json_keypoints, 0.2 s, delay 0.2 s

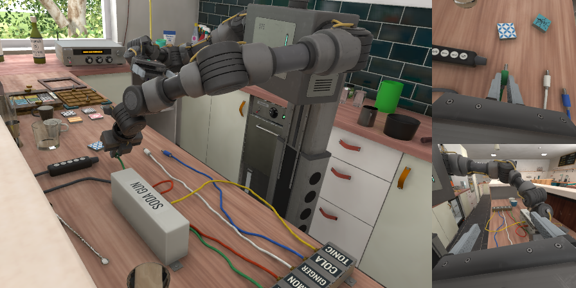R 472 -126 276, -12 99 -7, 97 13 20, 110. L 633 -57 47, 10 -60 -80, -99 -17 0, 14. Camera 775 854 526, -44 -79 -43, -89 45 9
{"right": {"points": [485.9, -244.5, 284.1, 408.8, -134.0, 262.5, 534.9, -117.3, 289.2]}, "left": {"points": [621.2, 14.1, 142.5, 616.3, -60.3, 47.0, 649.8, -54.6, 46.9]}}

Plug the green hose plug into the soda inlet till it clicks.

{"right": {"points": [485.2, -244.0, 284.5, 408.1, -133.5, 262.8, 534.3, -116.8, 289.5]}, "left": {"points": [555.7, 41.8, 216.0, 580.0, -27.4, 120.5, 597.9, -18.2, 120.5]}}
